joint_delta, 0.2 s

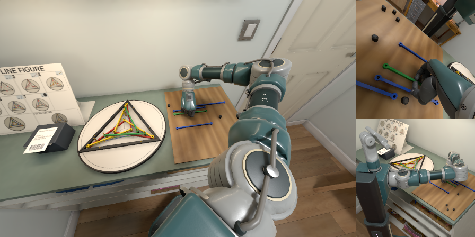R joints 98 79 -116 89 116 -94 -133, 374 -422 7, 7 -5 -100, -75 66 -8, 0, tips 17 37 106, 19 53 108, 7 43 65, -9 40 58, -21 39 54. Torso joints 625. Base. Head -45 51. Camera 106 -59 520, 44 -44 -78, -71 -71 0

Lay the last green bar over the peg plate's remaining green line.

R508504507504500488506500t502517489i504483488m500500501r500500500l501500500 B500500500 E501500
